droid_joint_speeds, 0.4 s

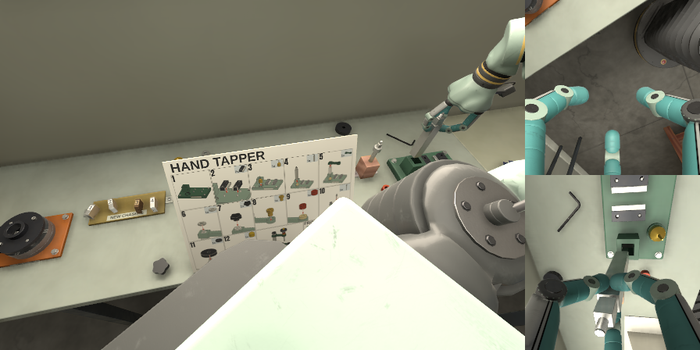R joints 105 121 -96 88 -130 108 -5, 128 -731 196, 12 -3 -99, -45 89 -9, 16, tips 0 -12 144, 8 1 143, -23 15 146. L joints 123 61 -109 126 -106 107 -93, 374 285 320, 0 0 -100, -51 -86 0, 59, tips 0 37 146, 32 -18 147, -33 -19 147. Torso joints 486. Base. Head -42 54. Camera 76 -52 652, 44 -39 -81, -67 -74 0

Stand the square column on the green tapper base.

[0.01, 0.04, -0.04, 0.01, 0.02, -0.06, 0.01, 0.99, 0.000, 0.000, 0.000, 0.000, 0.000, -0.002, 0.000, 0.000, 0.000, 0.00, 0.00, 0.00, 0.00, 0.00, 0.00, 0.00, 0.59, 0.000, 0.000, 0.000, 0.000, 0.000, 0.000, 0.000, 0.000, 0.000, 0.000, 0.000, 0.000, 0.000, 0.00, 0.00]
